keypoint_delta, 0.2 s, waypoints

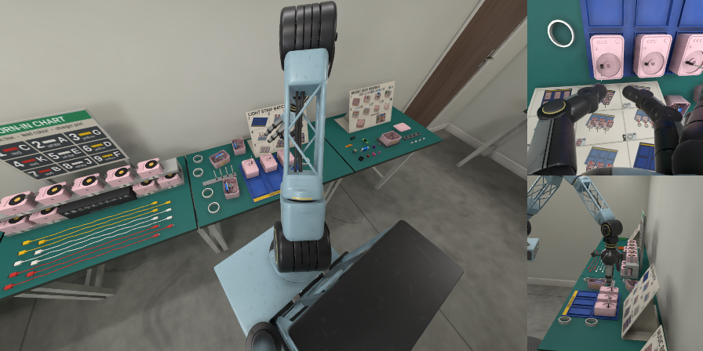R 139 696 818, -11 99 -3, -94 -11 -31, 22, tips 0 -24 175, 30 123 158, 0 21 178, -30 122 159. Camera 1699, 0 80 60, 100 0 0

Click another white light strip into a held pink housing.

R468487485496500497502500508t500500500i500501499m500500500r500501499
